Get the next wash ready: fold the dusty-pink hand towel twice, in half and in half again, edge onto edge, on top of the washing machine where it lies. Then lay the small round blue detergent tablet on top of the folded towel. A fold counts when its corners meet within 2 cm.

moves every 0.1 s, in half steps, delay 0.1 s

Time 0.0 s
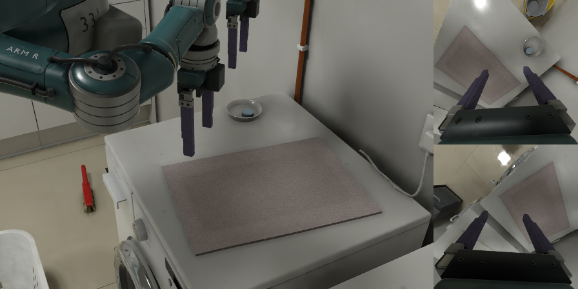C535 R493629434500600500532500595080e467578386 L513635524500600500531500595080e464577549

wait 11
R500506500 L500506500
R500518500e500518500 L500518500e500518500
R500536500e500536500 L500536500e500536500
R500552500e500550500 L500552500e500550500
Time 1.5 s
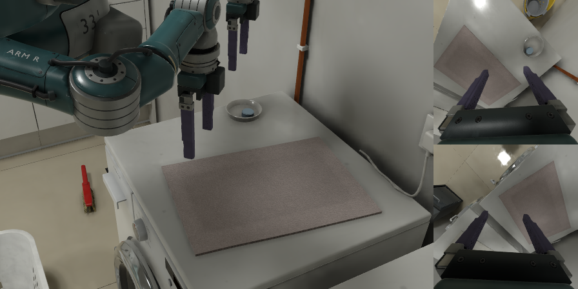C535 R493633434500600500532500595080e467581386 L513638524500600500531500595080e463581549

R500558500e500554500 L500558500e500552500
R500556500e500552500 L500556500e500552500
R500546500e500548500 L500546500e500548500
R500532500e500540500 L500532500e500542500
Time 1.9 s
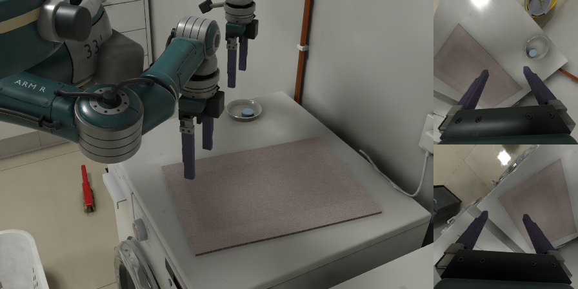C535 R493643434500600500532500595080e467591386 L513649524500600500531500595080e463591549

R500518500 L500516500e499524501
Le499508501
hold
hold
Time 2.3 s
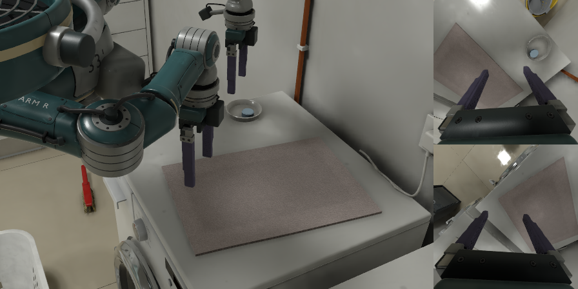C535 R493645434500600500532500595080e467594386 L513651524500600500531500595080e463594549

L500502500
hold
R514508505505510494486 L502510491500510500486
R542522513513528482500 L506524478499528499500
R566534519520542472500 L509534468499542499500
